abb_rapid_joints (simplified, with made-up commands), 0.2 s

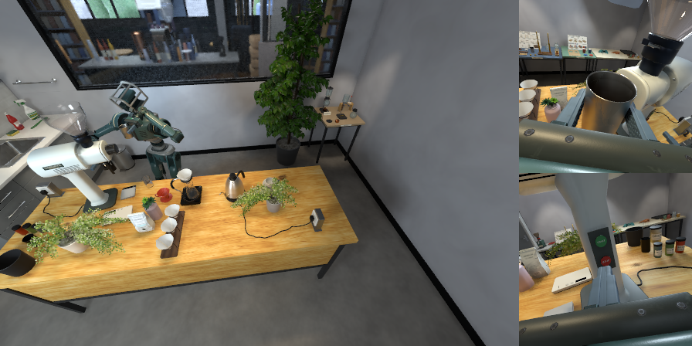R joints 58 56 -76 124 -15 -46 -95, 545 -134 225, 93 35 -9, 35 -94 1, 0. L joints 108 59 -43 134 68 -101 -121, 389 232 536, 97 -4 -25, -5 -100 -2, 57. Torso joints 497. Base. Camera 1257 1458 1274, -68 -19 -70, -27 96 0
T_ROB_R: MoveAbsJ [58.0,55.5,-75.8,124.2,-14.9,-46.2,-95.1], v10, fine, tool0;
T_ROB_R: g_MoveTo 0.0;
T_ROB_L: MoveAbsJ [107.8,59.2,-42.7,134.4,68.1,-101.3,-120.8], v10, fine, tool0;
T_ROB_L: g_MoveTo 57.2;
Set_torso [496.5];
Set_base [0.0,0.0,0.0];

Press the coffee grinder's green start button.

T_ROB_R: MoveAbsJ [57.9,55.5,-75.8,124.4,-15.0,-46.4,-95.1], v150, fine, tool0;
T_ROB_R: g_MoveTo 0.1;
T_ROB_L: MoveAbsJ [107.9,59.3,-42.6,134.5,68.2,-101.3,-120.8], v150, fine, tool0;
T_ROB_L: g_MoveTo 47.4;
Set_base [3.0,-14.3,-0.8];
